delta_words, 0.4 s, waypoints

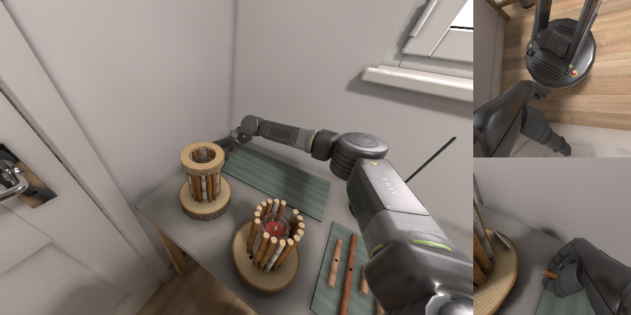R -50 466 491, -17 95 -28, -85 1 53, 10, tips 15 28 125, 16 62 126, 6 44 70, -10 40 63, -22 39 56. L -298 631 -65, -48 88 -4, -88 -48 2, 96, tips 15 12 123, 21 -106 124, 4 -106 125, -13 -107 122, -28 -104 102. Base. Head -24 32. Camera 1270, 4 65 76, 100 -7 0

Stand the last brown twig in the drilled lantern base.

R right 7 up 2 away 7 tipaway 0 close 2t499503500i499501500m500500501r500501500l500500500 L away 1 B500500500
